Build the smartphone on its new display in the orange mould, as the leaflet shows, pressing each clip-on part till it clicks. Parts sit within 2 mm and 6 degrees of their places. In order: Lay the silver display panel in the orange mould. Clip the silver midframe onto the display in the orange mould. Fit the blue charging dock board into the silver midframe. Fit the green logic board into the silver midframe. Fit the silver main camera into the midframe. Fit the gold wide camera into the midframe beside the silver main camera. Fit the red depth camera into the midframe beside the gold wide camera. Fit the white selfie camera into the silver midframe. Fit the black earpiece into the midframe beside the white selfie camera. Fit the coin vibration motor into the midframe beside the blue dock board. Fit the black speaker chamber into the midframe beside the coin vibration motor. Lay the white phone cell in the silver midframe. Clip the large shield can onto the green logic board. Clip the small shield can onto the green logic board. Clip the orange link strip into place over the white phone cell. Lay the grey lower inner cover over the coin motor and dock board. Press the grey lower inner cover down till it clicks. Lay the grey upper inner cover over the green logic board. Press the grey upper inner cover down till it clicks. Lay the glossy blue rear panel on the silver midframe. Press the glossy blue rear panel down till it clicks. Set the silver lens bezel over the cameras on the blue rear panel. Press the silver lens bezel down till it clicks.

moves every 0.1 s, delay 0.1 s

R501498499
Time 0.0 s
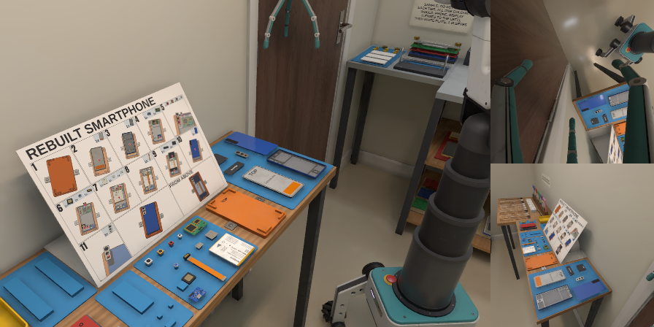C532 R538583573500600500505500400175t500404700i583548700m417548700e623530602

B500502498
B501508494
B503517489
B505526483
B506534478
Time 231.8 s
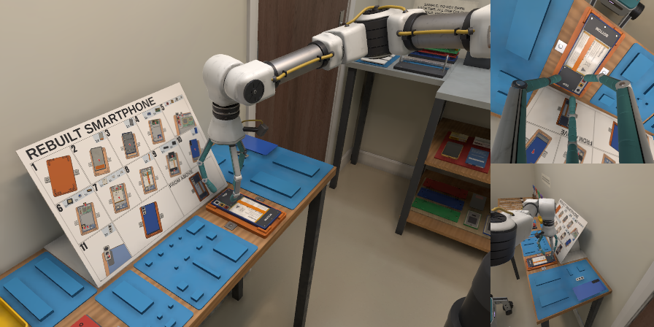C532 R490637439500600500443500418052t500468701i529517701m473516701e576550470

Ri497498499
hold
R502498500t500497500i502501500m497501500
R510498511t500491500i507504500m493504500
R520498524t500486500i512506500m488507500
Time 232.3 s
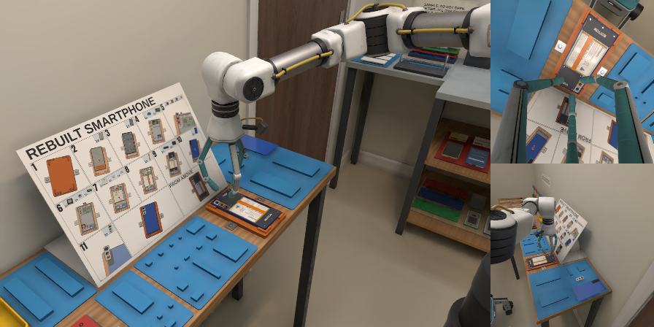C532 R490637439500600500443500418043t500472700i524514699m476514700e576549470

R529498538t500484500i514508500m486508500
R532497546499499500500t500484500i515509500m485509500
R532498551t500484500i515509500m485509500
R530498553t500485500i513508500m487508500e538491515
R525499555t500491500
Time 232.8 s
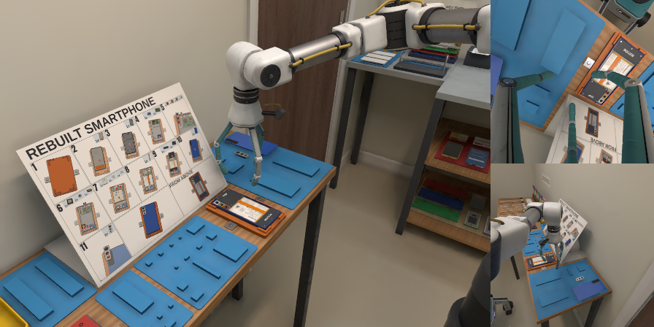C532 R503636458500600499443499418094t500446700i546527700m454527700e590548477

R520499557i504502500
R513501558500499501500
R507502559
R499503560
R492503559
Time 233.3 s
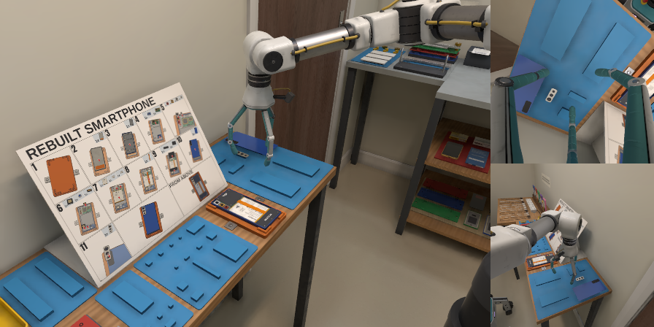C532 R509637485499600498444498417107t500440700i552530700m448530700e600545480

R487504556
R487504552e469501490
R490503543
R492501533
R496501518
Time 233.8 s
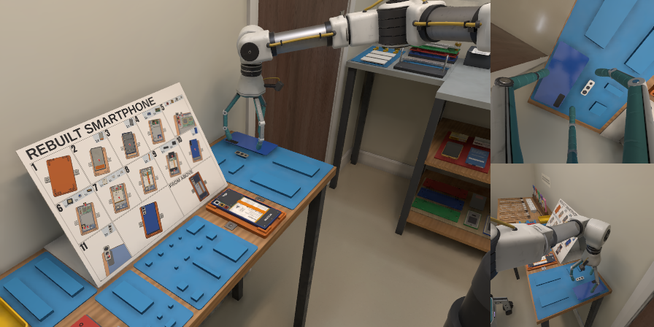C532 R504639509499600498444498417107t500440700i552530700m448530700e590546477

hold
hold
R501498498
hold
R501500498500499500500
R501507498
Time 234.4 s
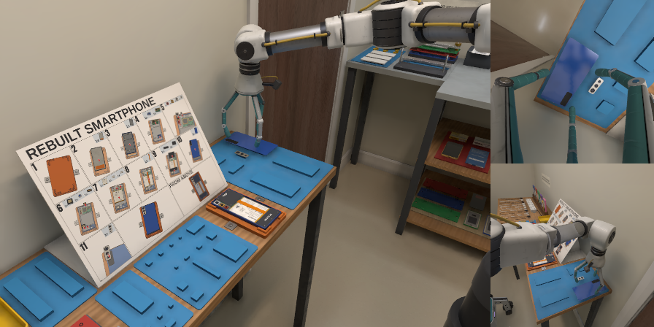C532 R503640513499600499444498417107t500440700i552530700m448530700e587546476

R501515498
R501517498
R501512498
R501506498
hold
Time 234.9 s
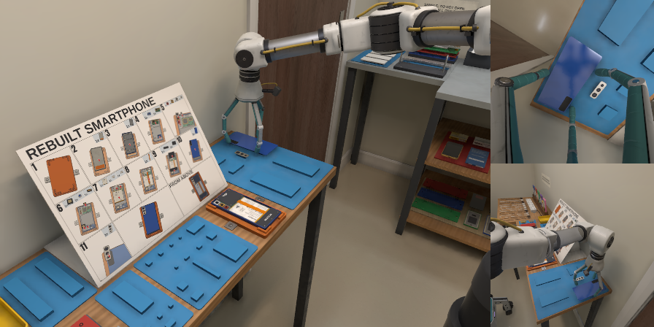C532 R503645512499600498445498417107t500440700i552530700m448530700e586549475

hold
hold
Rt500502500i498499500m501499500
Rt500508500i493496500m506496500
Rt500512500i490494500m509494500
Rt500512500i490494500m510495500
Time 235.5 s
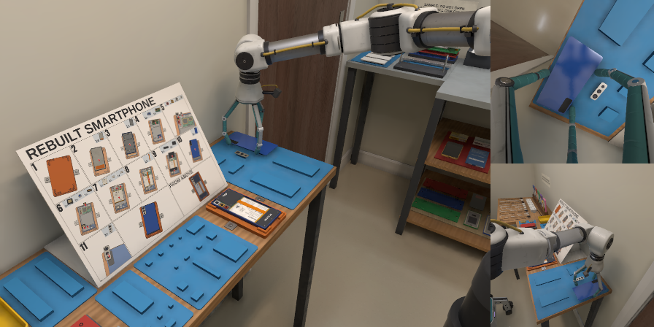C532 R503646512499600498445498417102t500443700i550529700m450529700e586550474

Rt500498500i490494500m510494500
Rt500501500i499499500m500499500
Rt500506499i495496499m504496499
Rt500510499i493495499m507495499
hold
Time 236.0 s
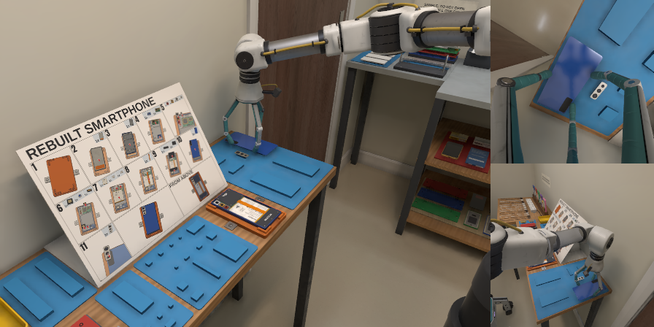C532 R503646512499600499445498417089t500447699i542526699m457526700e586550475

Rt500511500i490493499m510493499
Rt500511500i490492499m511492499
Rt500512499i489491498m512491498
Rt500513499i489490498m511491498
R501498498
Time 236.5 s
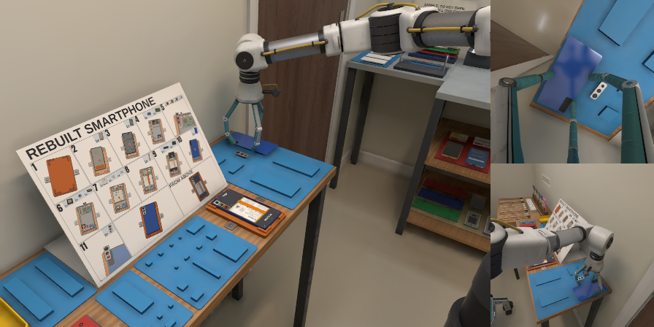C532 R503646512499600499445498417078t500450699i536524699m465525699e585550474

R501495498
R503486493
R504478485
R509478467
R513485452e529492512
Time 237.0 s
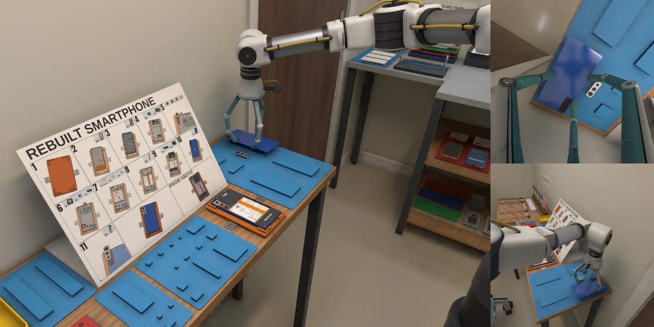C532 R504641509499600499445498417076t500450699i534524699m466524699e588548476

R516491441e530493511
R516493438500501500500
R515494437
R513494437
R508495436499500499500
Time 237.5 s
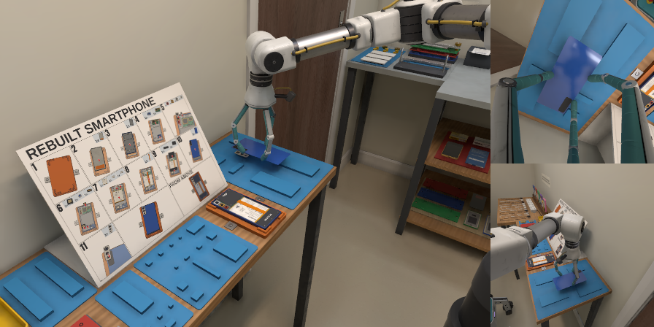C532 R511638484498600500444499417076t500450699i534524699m466524699e602545481

R503496436
R497497436
R491499436500501499500e480505494
R485500438e471506491
R480501439e467506489
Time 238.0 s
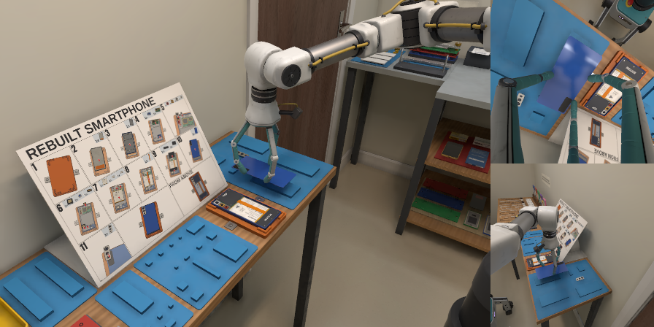C532 R511637456499600500443499417076t500450699i534524699m466524699e600547480

R477501442
R477501446
R480501455
R485501466
R492500480
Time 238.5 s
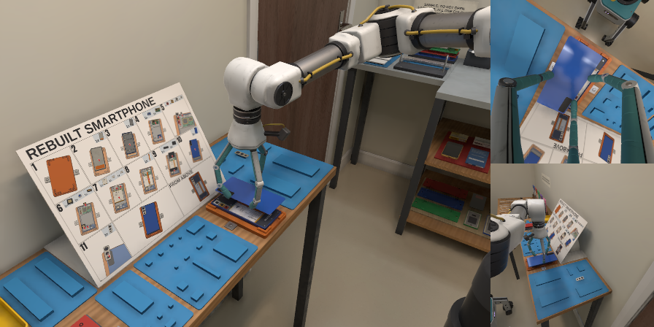C532 R501638432500600500443500418076t500450699i534524699m466524699e584550473

R497499491
hold
hold
hold
hold
R500505499501501500500
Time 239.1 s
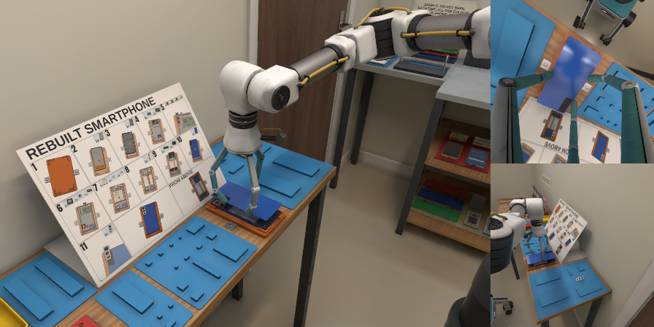C532 R500638429500600499443499418076t500450699i534524699m466524699e580551472

R499512499
R499513499
R500509499
R501505499
R501503498
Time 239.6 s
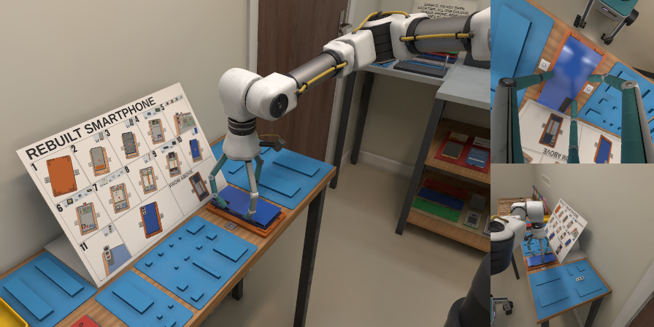C532 R499642429500600500443500418076t500450699i534524699m466524699e580553471

R500502499
R500500499
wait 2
Rt500512499i494492499m505492499
Rt500504500i503497500m497497500
Rt500496501i512502501m488502501
Rt500493501i515504501m485504501
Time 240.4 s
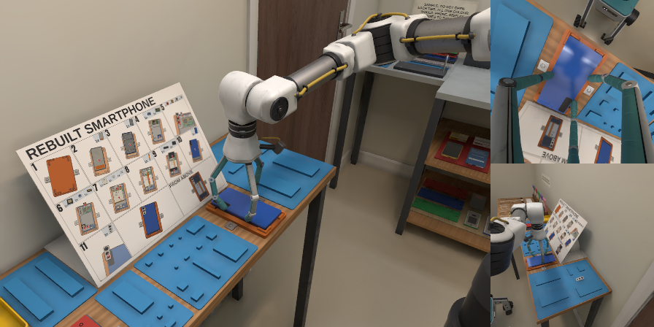C532 R500643429500600500443500418076t500450699i534524699m466524699e580554471

Rt500493500i515505500m485504500
Rt500494500i506503500m494503500
Rm499501500
Rt500500499i499499500
Rt500501500
hold
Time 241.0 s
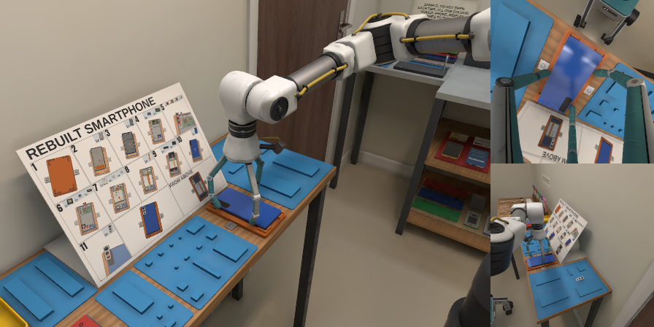C532 R500643429500600500443500418101t500443699i549528699m451529700e580554471

R500495499t500501500
R500488499
R500486499
R501490498
hold
hold
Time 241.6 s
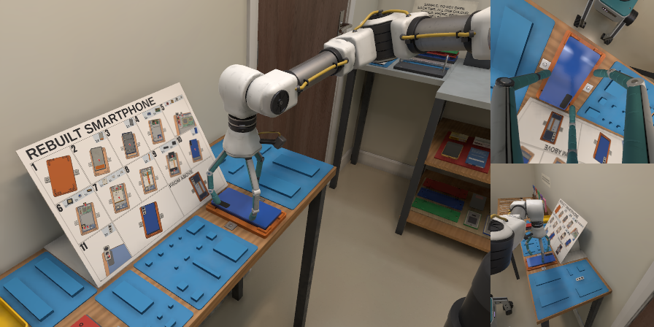C532 R499640429500600500443500418100t500444699i549528699m451529700e580553471

hold
R501499500t500506500i495497500m504497500
R501500500t500512500i490495500m509494500
R502501500t500512500i489494500m510494500
R502502500t500505500i496498500m509495500
Rt500504500i496497500m504498500
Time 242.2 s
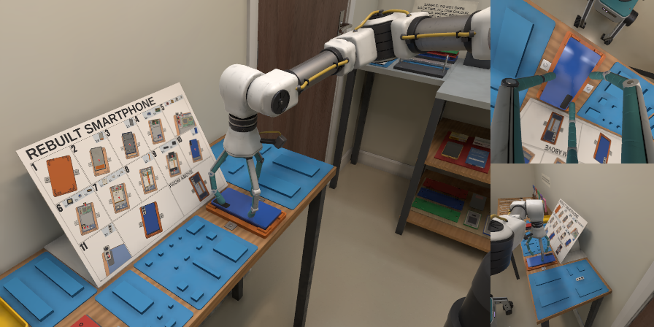C532 R500640429500600500443500418077t500456699i539523699m460523700e580553471

R502501500t500504500i496497500m504498500
R502501500499500501500t500513498i484491497m514492497
R502502500t500503500i496498500m504498500
R501503500t500497501i503502501m497502501
R500505499t500493501
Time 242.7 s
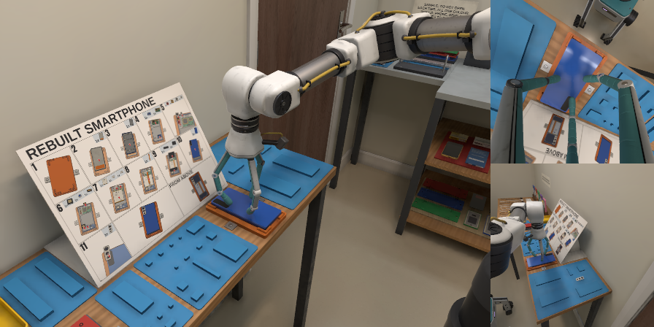C532 R501641430499600499443499418054t500465698i528516698m472516698e582553472

R500508499m496502500
R500510498e499502499
R501512498
R501516499i501501500
R501516499
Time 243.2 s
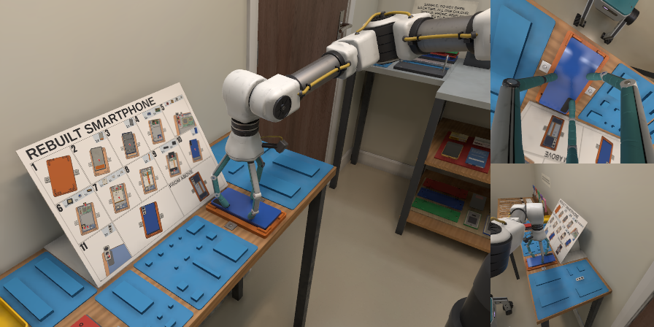C532 R500643430499600499443499418069t500458699i535520699m465520699e581554472

R501513500i501502501
R501504500t500501502
R501493500i501503502m498501501
R501483498500500500500m498501501
R500475497i500501501m499500501
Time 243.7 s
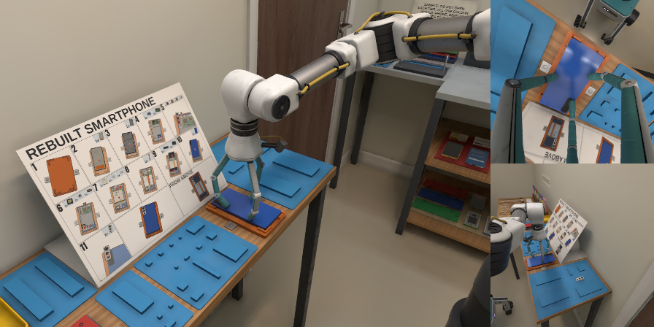C532 R500642430500600499443499418071t500459700i536522700m464521699e581553471

R500478496501500500500i499499500m501500500
Rt500500499
hold
hold
hold
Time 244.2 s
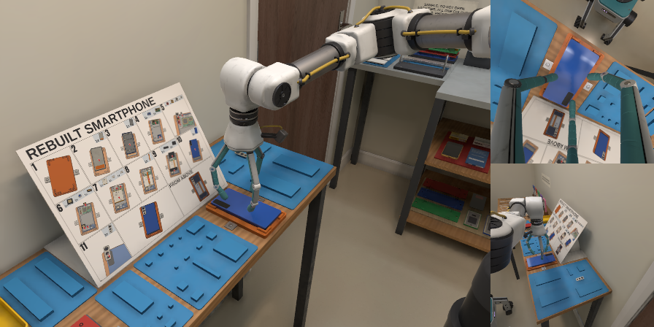C532 R500636430500600500442500418070t500459700i536521700m464521700e581551472

R500498514499510501500t500506500i495496500m505497500
R500497530499522501500t500511500i490494500m510494500
R500496546499533502500t500512500i489493500m510494500
R501496553499538502500t500512500i489493500m511494500e524496511
R500496556499540503500t500511500i490494500m511494500
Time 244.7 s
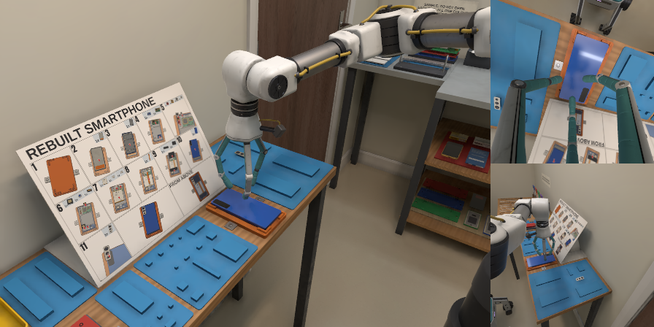C532 R500636441498600499422498437046t500471699i526515700m474515700e585551474

R500497558499541503500t500507498i490495497m509494497
R500498557499541503500t500501500i498499500m501499500
R500499557500541503500t500502500i497498499m503498499
R500501556500541503500t500512497i486491495m514492496
R500502556501540503500t500501500i500500501m500500501e509501502
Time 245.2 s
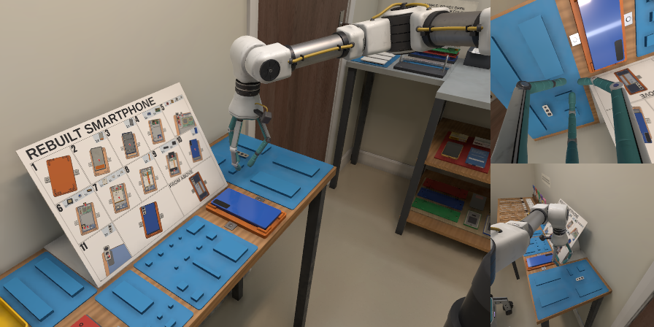C532 R499635467494600500400494496025t500481699i516509699m484509699e594550478

R500504554501539503500i504503502m496502502e505500501
R499504550501536503500
R500503541501531503500
R500502531501523502500
R500501517501514501500
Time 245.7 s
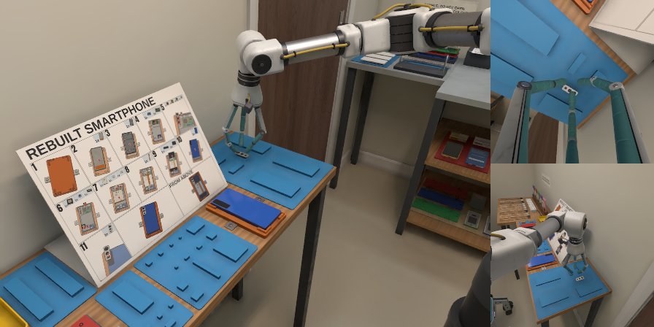C532 R498637491491599504414490550025t500481699i516510699m483509699e596551478

R500500507
hold
hold
R501498498
R501499498
R504505500
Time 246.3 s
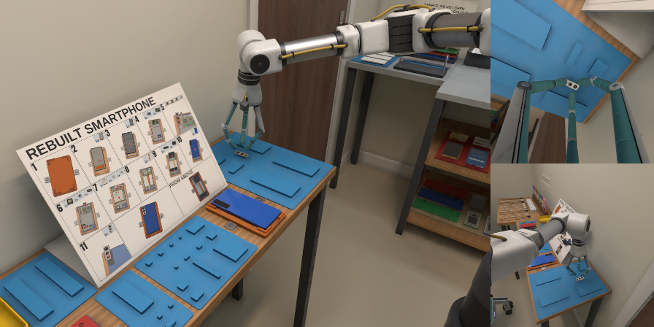C532 R498638494491599506419489557025t500480699i516510700m483509699e596551478

R507512502501499500500
R509516503
R508516502
R505513501
R503510500
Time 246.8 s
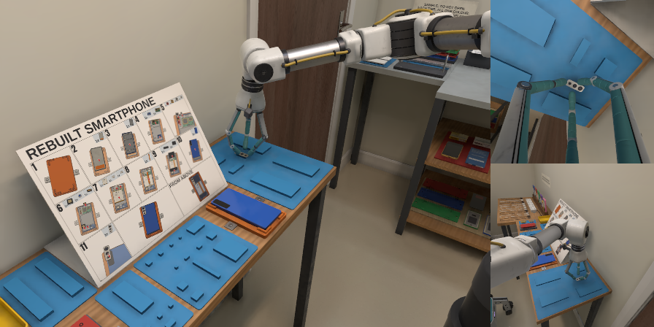C532 R501644495491599506418489556025t500480699i516510700m483509699e598553478

R501505499
hold
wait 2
Rt500502500i498498500m502499500
Rt500504500i496497500m504498500
Ri496497500m504498500
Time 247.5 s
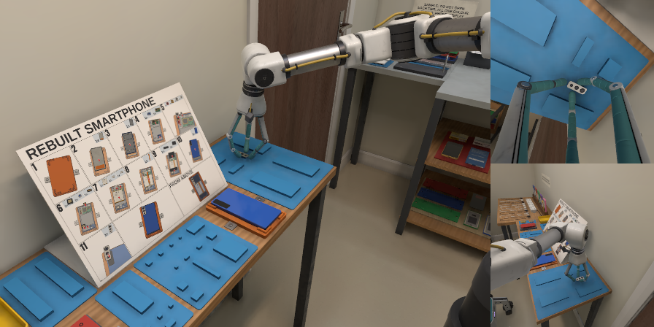C532 R501646496491599507418489556025t500481699i516509700m484509699e598555477

Rt500504500i496498500m504498500
Rt500504500i496498500m504498500
Rt500504500i495498500m504498500
Rt500501500i496498499m503498499
Rt500505498i492495496m508495496
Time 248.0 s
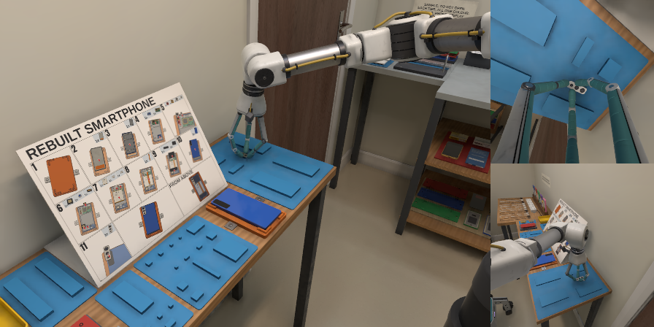C532 R501646496491599507418489556014t500486699i511506700m488507700e598555477

Ri492495496m509495496
Rt500505498i491495496m509495496
Rt500504498i490496496m511496496
Rt500505498i488495496m512495496
Rt500506498i487495495m513494495
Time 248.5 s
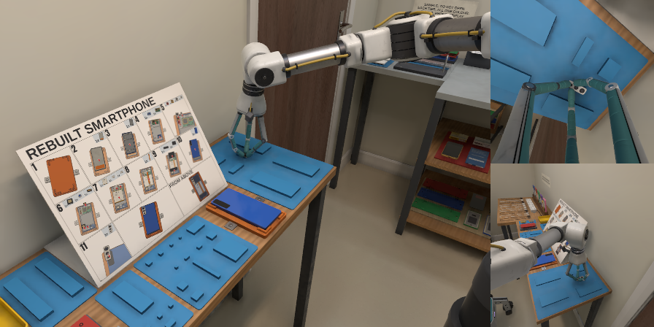C532 R501646496491599507418488556009t500490698i510504699m489504699e598555477

R500498499
R500494498
R500485493
R500477484
R499477467500500500500e502492503
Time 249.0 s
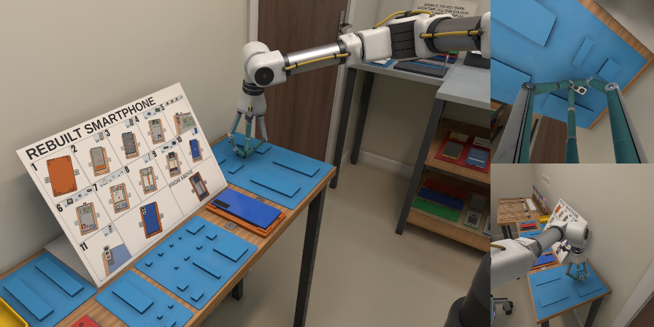C532 R501644495491599506418489556009t500490698i510504699m489504699e598554478

R498483451499500499500e498495501
R496489440499500498500e494498499
R496492436498500498500
R493493436498500498500
R491495436498500498500
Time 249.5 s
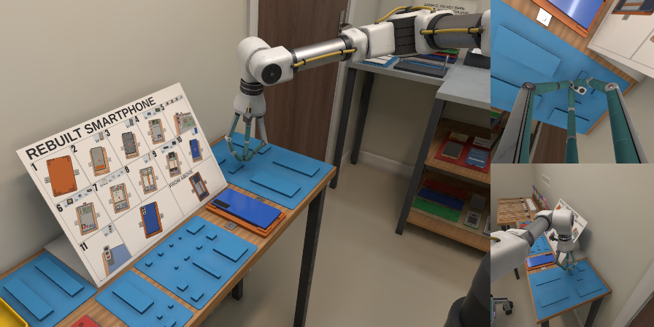C532 R500638475492600506418490557009t500490698i510504699m489504699e597552478

R486497437
R483499438499499498500e470506487
R481500440498499498500
R481501444
R484502453499500498500
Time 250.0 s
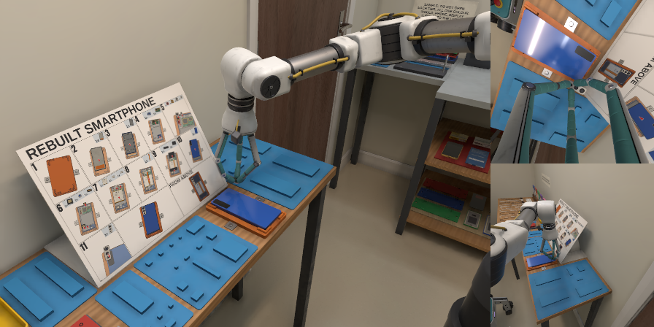C532 R495637447495600503417494556009t500490698i510504699m489504699e585555473

R488501464
R493500479
hold
R500499498
hold
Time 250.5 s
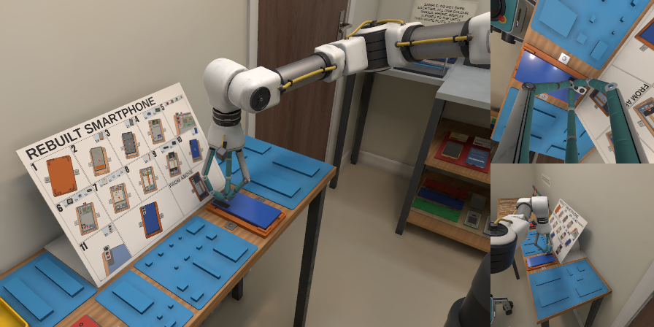C532 R490638432497600503417496556009t500490698i510504699m489504699e576558467

hold
R499506498500500498500
R498512497501500496500
R497513497
R498508497501500498500
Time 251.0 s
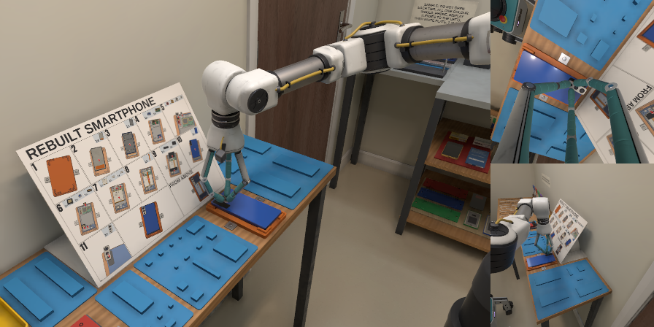C532 R490640433499600503417498556009t500490698i510504699m489504699e575558466

R500504499
R501503499
hold
hold
hold
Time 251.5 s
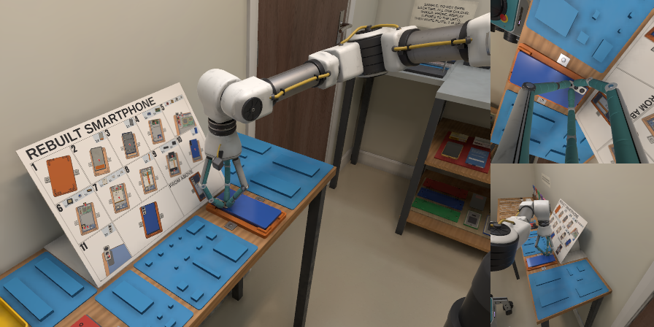C532 R489643432501600503417499556009t500490698i510504699m489504699e573560465

Rm513495495
Rt500502499i492497497m509497497
Rt500496501i500502499m501502499
Rt500492502i506506501m495505501
Rt500491502i507506501m494506501
Ri507505501m494505501
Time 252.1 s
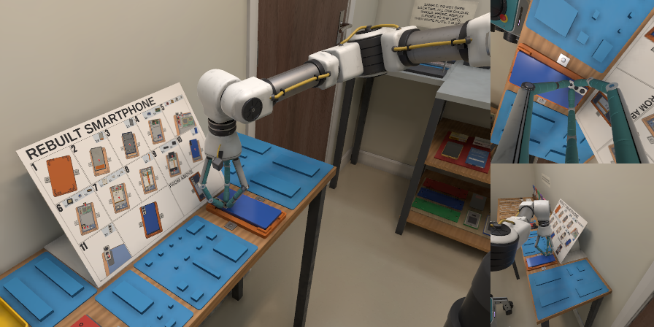C532 R489643432501600503417499556014t500486699i511506698m488506698e573560465

Ri502502500m498502500
hold
Ri499499500m500499500
Ri500499500
R500498499
R500492499
R500486498e499491503
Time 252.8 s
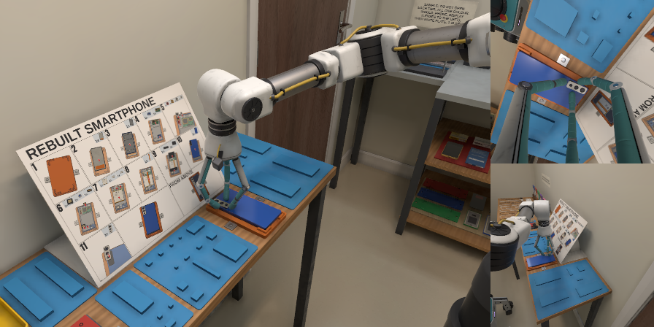C532 R489643432501600503417499556026t500481700i517509699m483509699e573560465

R500486498
hold
hold
R501499499
hold
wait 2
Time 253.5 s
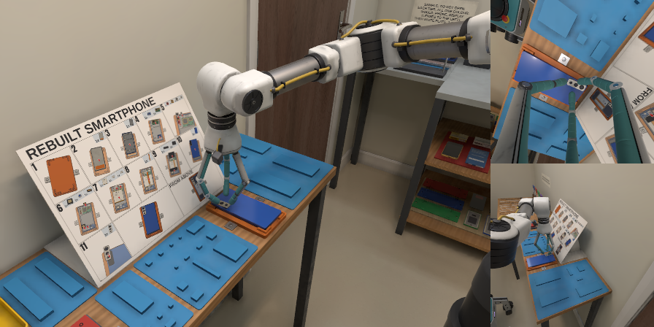C532 R489639432501600503417499556026t500481700i517509699m483509699e573557466

R497499501502493497500t500498500i502501500m499501500
R494499504504486495500
R491498505505481493500
R492499505505480493500
R492499505504480493500
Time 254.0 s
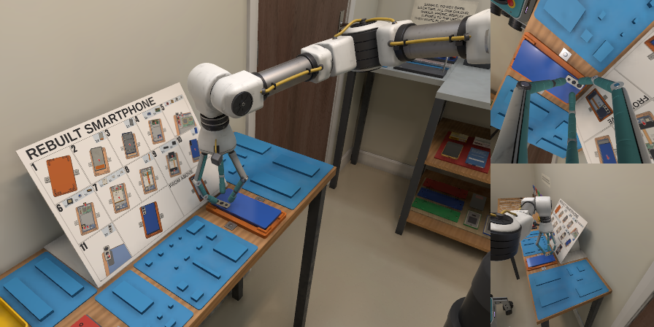C532 R487639434506600508409502542030t500479700i519510699m482510699e569556463

R492499506504480493500
R492499506505480493500
R492499505505481494500
R495501503503487496500
R498503500
